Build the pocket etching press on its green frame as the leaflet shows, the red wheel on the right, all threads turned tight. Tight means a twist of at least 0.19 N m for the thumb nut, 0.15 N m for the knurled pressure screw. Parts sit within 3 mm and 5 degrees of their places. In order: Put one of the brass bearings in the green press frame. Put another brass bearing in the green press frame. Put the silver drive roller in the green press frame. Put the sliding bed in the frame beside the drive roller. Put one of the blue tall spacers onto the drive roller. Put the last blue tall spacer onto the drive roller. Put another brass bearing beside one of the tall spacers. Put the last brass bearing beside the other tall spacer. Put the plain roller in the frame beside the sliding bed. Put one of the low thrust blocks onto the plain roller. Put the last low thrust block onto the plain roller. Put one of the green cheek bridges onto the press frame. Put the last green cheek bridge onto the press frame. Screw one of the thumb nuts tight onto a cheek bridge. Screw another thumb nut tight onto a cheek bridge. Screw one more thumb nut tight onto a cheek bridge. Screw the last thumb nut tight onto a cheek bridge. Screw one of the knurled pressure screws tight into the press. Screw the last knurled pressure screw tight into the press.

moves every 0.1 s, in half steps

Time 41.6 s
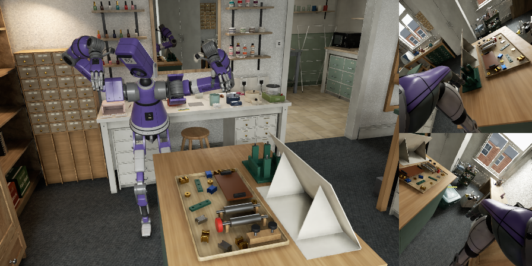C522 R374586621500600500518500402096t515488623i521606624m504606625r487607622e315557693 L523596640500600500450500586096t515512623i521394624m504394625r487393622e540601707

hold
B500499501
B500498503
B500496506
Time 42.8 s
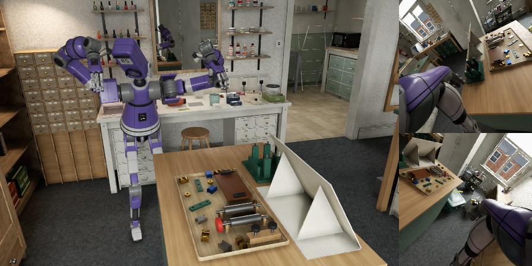C522 R376586613500600500531500405096t515488623i521606624m504606625r487607622e307557678 L521596653500600500438500579096t515512623i521394624m504394625r487393622e529601719

B501476537
B502474540
B502473542
B502470545
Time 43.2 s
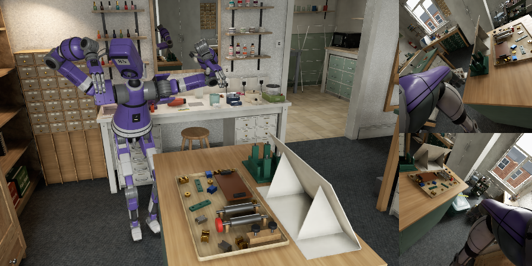C522 R378586608500600500541500409096t515488623i521606624m504606625r487607622e302557663 L518596663500600500430500572096t515512623i521394624m504394625r487393622e518601731

B502469548
B502467550
B503466551
B503465554
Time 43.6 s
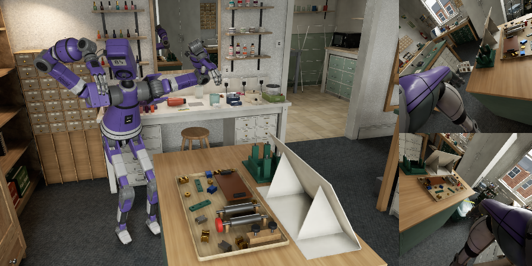C522 R382586599500600500556500417096t515488623i521606624m504606625r487607622e299557644 L511596677500600500419500559096t515512623i521394624m504394625r487393622e502601742

B503463557
B503463557
B503462557
B503461559
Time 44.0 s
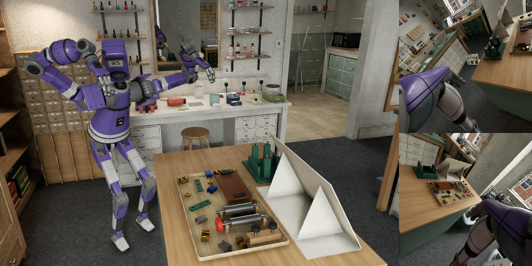C522 R388586591500600500569500428096t515488623i521606624m504606625r487607622e299557621 L502596690500600500410500544096t515512623i521394624m504394625r487393622e481601753

B503461561
B503460562
B503460560
B504459562
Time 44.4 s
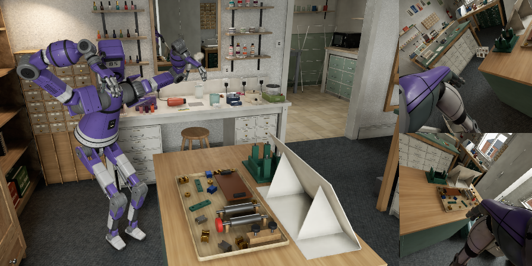C522 R395586585500600500580500440096t515488623i521606624m504606625r487607622e303557597 L491596701500600500404500529096t515512623i521394624m504394625r487393622e458601760

B504460562
B503460562
B503461560
B503460561
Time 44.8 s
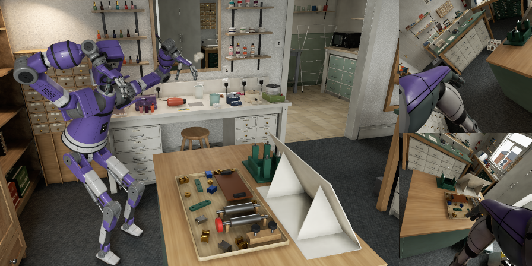C522 R406586579500600500591500458096t515488623i521606624m504606625r487607622e311557573 L475596712500600500400500508096t515512623i521394624m504394625r487393622e433601763

B503461559
B503462557
B503463557
B503464556
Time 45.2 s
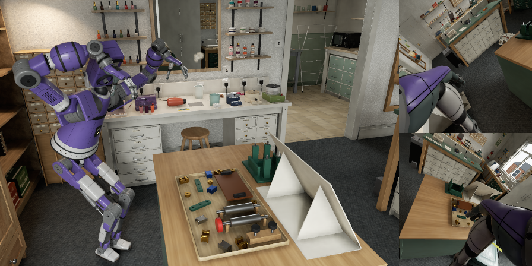C522 R415586575500600500597500474096t515488623i521606624m504606625r487607622e323557553 L460596718500600500400500491096t515512623i521394624m504394625r487393622e410601761

B503465555
B503465553
B502467550
B502469547
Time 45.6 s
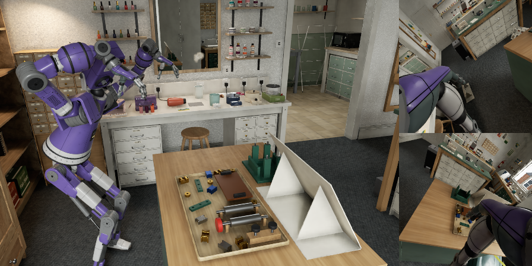C522 R424586573500600500599500490096t515488623i521606624m504606625r487607622e337557537 L446596722500600500403500475096t515512623i521394624m504394625r487393622e389601756

B502471544
B502472542
B501475539
B501476537
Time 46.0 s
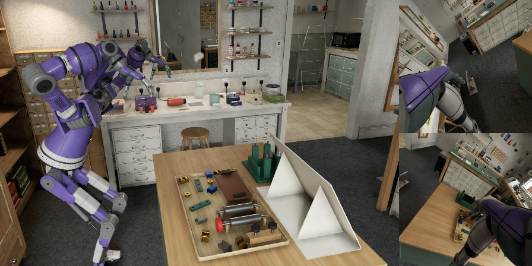C522 R431586573500600500600500502096t515488623i521606624m504606625r487607622e349557526 L435596723500600500407500463096t515512623i521394624m504394625r487393622e373601750

B501478534
B501480531
B501483527
B501485523
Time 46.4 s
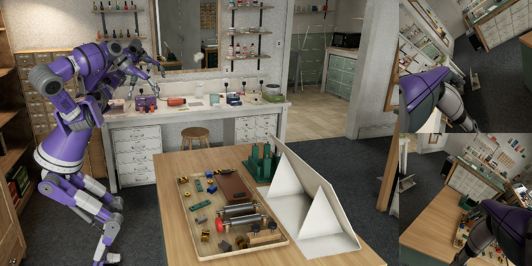C522 R436586573500600500599500511096t515488623i521606624m504606625r487607622e360557519 L426596723500600500411500455096t515512623i521394624m504394625r487393622e362601744

B501486520
B501488517
B500491514
B500494510
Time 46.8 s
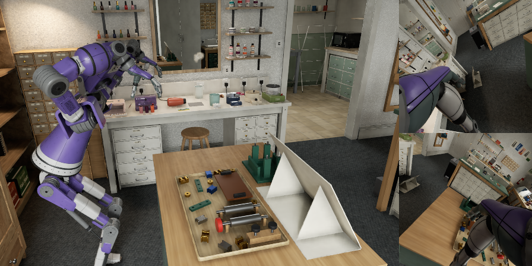C522 R439586573500600500599500516096t515488623i521606624m504606625r487607622e366557515 L422596722500600500413500451096t515512623i521394624m504394625r487393622e356601740

B500497506
hold
hold
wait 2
B500499501
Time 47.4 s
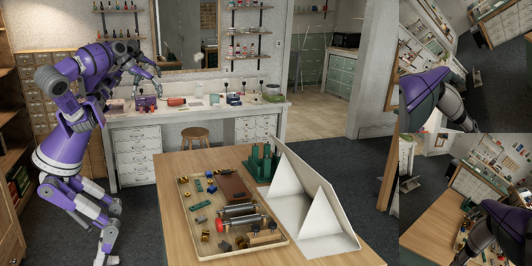C522 R439586574500600500599500517096t515488623i521606624m504606625r487607622e367557514 L421596723500600500413500450096t515512623i521394624m504394625r487393622e355601740

B500497505
B499493511
B498488517
B498485522
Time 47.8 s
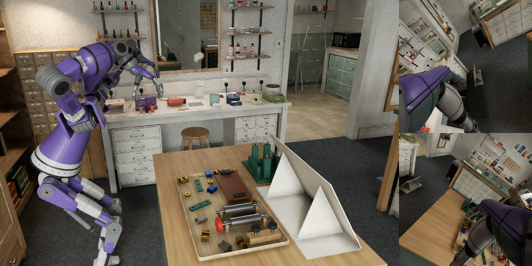C522 R441586574500600500598500520096t515488623i521606624m504606625r487607622e370557513 L418596723500600500415500448096t515512623i521394624m504394625r487393622e351601737

B498481527
B498478532
B497475537
B497472542
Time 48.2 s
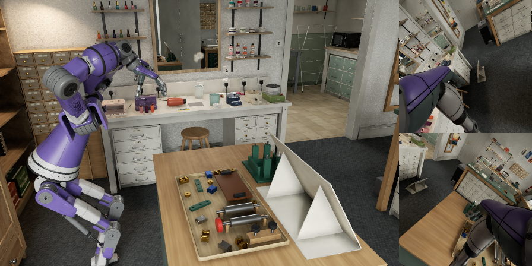C522 R444586575500600500596500529096t515488623i521606624m504606625r487607622e380557507 L408596721500600500420500440096t515512623i521394624m504394625r487393622e340601729

B497470545
B497467548
B496466551
B496464554
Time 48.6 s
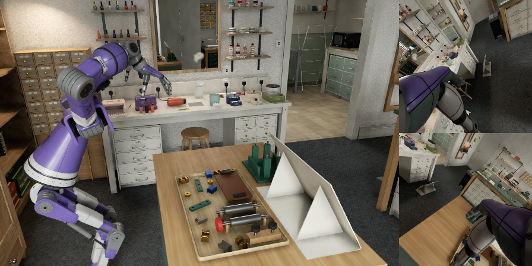C522 R450586576500600500591500542096t515488623i521606624m504606625r487607622e396557500 L393596715500600500430500429096t515512623i521394624m504394625r487393622e325601714

B497463555
B497462556
B496461557
B496461557
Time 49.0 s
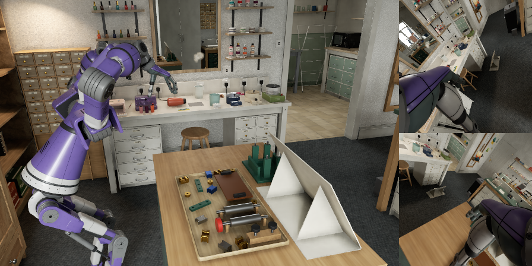C522 R457586579500600500582500557096t515488623i521606624m504606625r487607622e416557495 L376596707500600500443500418096t515512623i521394624m504394625r487393622e309601693

B497462556
B497463555
B497463555
B496465552
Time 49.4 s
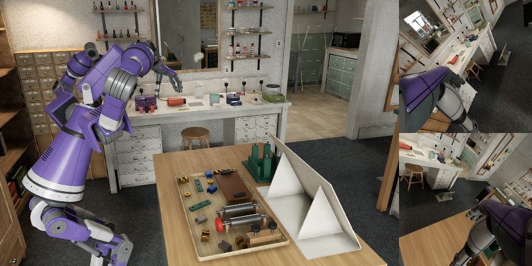C522 R462586583500600500571500570096t515488623i521606624m504606625r487607622e437557493 L362596695500600500457500410096t515512623i521394624m504394625r487393622e298601671

B496466550
B497469547
B497471543
B497474538
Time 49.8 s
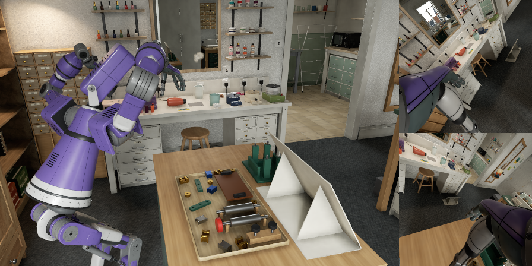C522 R466586587500600500562500579096t515488623i521606624m504606625r487607622e454557495 L352596685500600500469500405096t515512623i521394624m504394625r487393622e291601651

B497477534
B498480530
B498483525
B499488519
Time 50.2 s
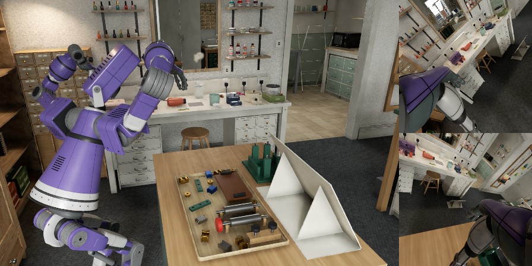C522 R469586590500600500553500585096t515488623i521606624m504606625r487607622e465557497 L345596676500600500479500402096t515512623i521394624m504394625r487393622e289601638

B499491513
B499495507
hold
hold
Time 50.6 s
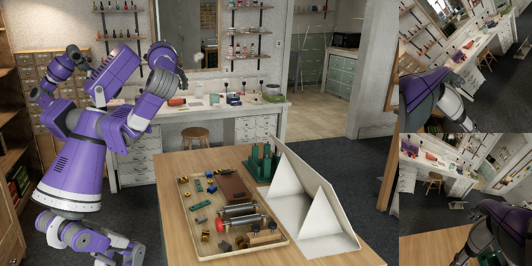C522 R470586591500600500551500586096t515488623i521606624m504606625r487607622e468557498 L344596673500600500482500402096t515512623i521394624m504394625r487393622e288601634

hold
hold
hold
hold
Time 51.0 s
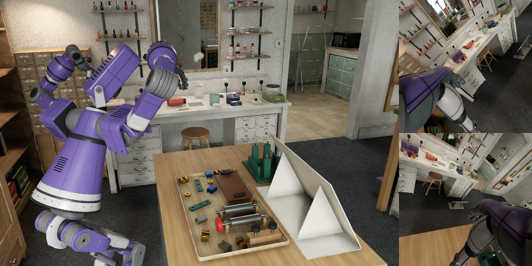C522 R469586591500600500551500586096t515488623i521606624m504606625r487607622e468557498 L344596673500600500482500402096t515512623i521394624m504394625r487393622e288601634

hold
hold
R504500497
R513498491502502502500
R527496484507504503500
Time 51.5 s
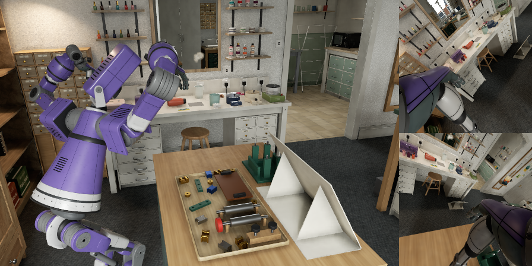C522 R470586590500600501551500586096t515488623i521606624m504606625r487607622e469558497 L344596673500600500482500402096t515512623i521394624m504394625r487393622e288601634

R543494473509506504500
R558498464511508506500e521544463
R567504458512510508500e524556458
R573512457514508509500e533572461
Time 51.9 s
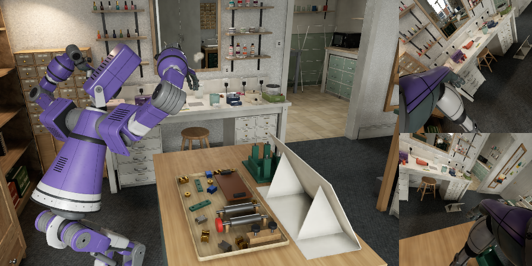C522 R484586582494599511557494582096t515488623i521606624m504606625r487607622e474568489 L344596673500600500482500402096t515512623i521394624m504394625r487393622e288601634

R575526458515506513500e542590467
R573540467513502514500e547596478
R567552480511498514500e553602498
R555560499507492513500e554602516
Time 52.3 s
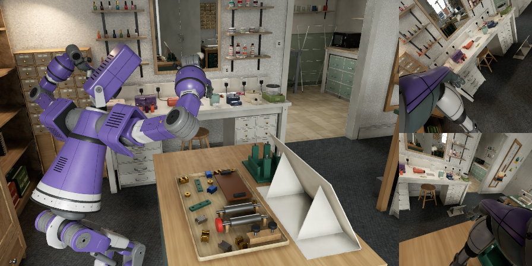C522 R497593577485597520558492581096t515488623i521606624m504606625r487607622e484589484 L344596673500600500482500402096t515512623i521394624m504394625r487393622e288601634

R541568522504486511500e556600536
R523568544502480510500e556590554
R505566564499474504500e554582575
R485554578498472498500e549564590 Le502500500
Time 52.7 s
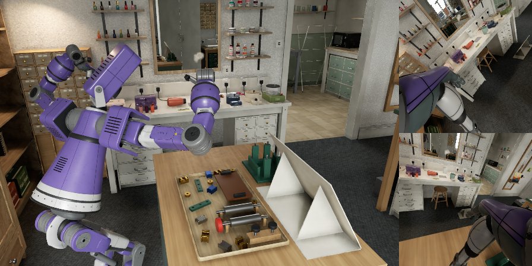C522 R502607586475595519546494589096t515488623i521606624m504606625r487607622e496609496 L344596673500600500482500402096t515512623i521394624m504394625r487393622e288601634

R471544588494470493500e543548602
R459528592493468487500e534522609
R450520588493468483500e523504605
R445512582492470479500e516494599
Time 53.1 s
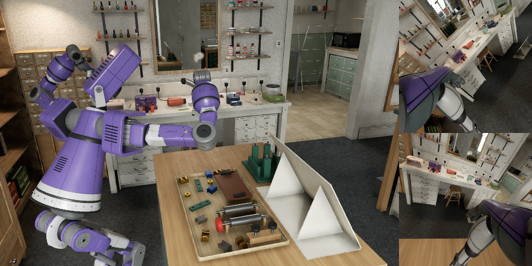C522 R493615607481598507520496598096t515488623i521606624m504606625r487607622e503615518 L344596673500600500482500402096t515512623i521394624m504394625r487393622e288601634

R449504570494474479500e508484588
R453498559496476478500e503480573
R459496547496480480500e499480564
R468496535497486484500e497480546
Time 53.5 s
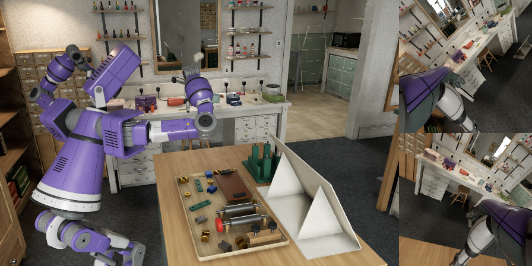C522 R484615618496600501504499600096t515488623i521606624m504606625r487607622e504612535 L344596673500600500482500402096t515512623i521394624m504394625r487393622e288601634

R480498522498492488500
R488498511499496494500
R496500503500498498500
hold
